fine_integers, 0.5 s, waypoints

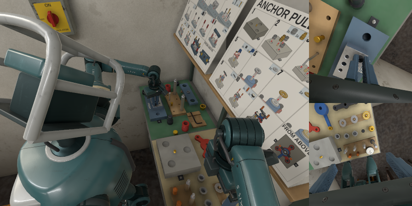R 383 -97 1122, 0 0 -100, 0 -100 0, 110. L 303 469 896, 0 0 -100, -96 -29 0, 11. Base. Camera 202 -268 1605, 9 72 -69, 99 -16 -3
38272,-9707,112226,-31409,24,-4,11000,30273,46897,89567,-25215,18736,38,1056,0,0,0

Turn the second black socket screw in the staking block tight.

38302,-9676,112196,-31410,25,-3,11000,30335,46987,89567,-11301,29373,-80,0,-1,3,1
